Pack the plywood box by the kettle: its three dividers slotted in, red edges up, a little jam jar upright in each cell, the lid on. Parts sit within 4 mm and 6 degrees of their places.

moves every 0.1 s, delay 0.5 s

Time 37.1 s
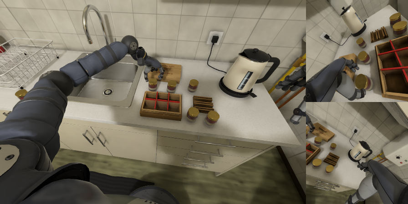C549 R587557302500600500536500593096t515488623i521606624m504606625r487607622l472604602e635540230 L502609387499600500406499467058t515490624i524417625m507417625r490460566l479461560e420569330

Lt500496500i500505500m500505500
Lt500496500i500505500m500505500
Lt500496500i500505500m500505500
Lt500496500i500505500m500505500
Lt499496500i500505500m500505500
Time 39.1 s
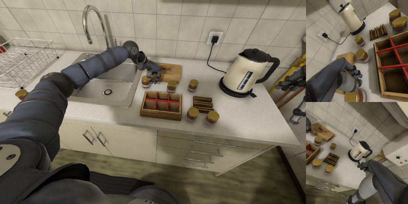C549 R587557302500600500536500593096t515488623i521606624m504606625r487607622l472604602e636540230 L502613387499600500406499467000t515463625i524448626m507448625r490460566l479461560e420569329

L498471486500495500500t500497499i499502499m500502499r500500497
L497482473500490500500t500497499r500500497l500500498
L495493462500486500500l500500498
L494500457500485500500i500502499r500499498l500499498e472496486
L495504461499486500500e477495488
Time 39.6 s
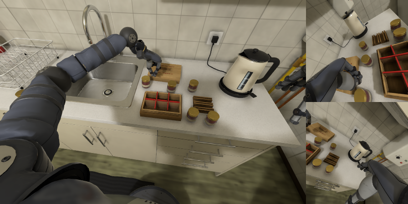C549 R587557302500600500536500593096t515488623i521606624m504606625r487607622l472604602e635540230 L502598387500600500406500467000t515459624i524450625m506450625r490460565l479461558e420564331

L497504470499489500500e486497492
L499503481499493500500
L499502492
L500501498
L500500500500500500500
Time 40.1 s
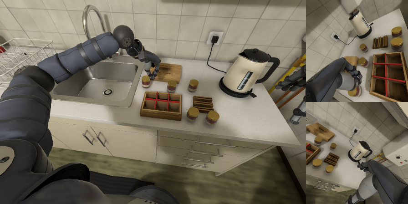C549 R587557302500600500536500593096t515488623i521606624m504606625r487607622l472604602e636540231 L500592370500600501415500447000t515459624i524450625m506450625r490460561l479460555e410561326

L500500500
hold
L500503500
L499510501
L498516502
L499517501
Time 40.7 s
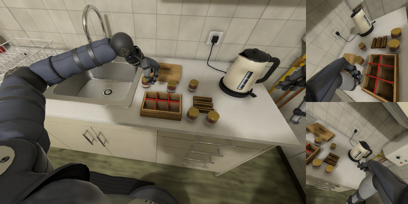C549 R587557302500600500536500593096t515488623i521606624m504606625r487607622l472604602e636540231 L499593363500600500420500440000t515459624i524450625m506450625r490459560l479459555e405560324

L500518500
L500521500
L500523500
L500521500
L500517500
L500512500
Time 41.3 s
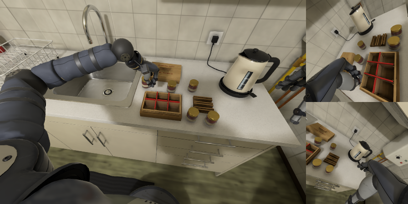C549 R587557302500600500536500593096t515488623i521606624m504606625r487607622l472604602e636540230 L499598363500600500420500440000t515459624i524450625m506450625r490459560l479459555e405562323

L500508499
L500504499
hold
hold
L500499500
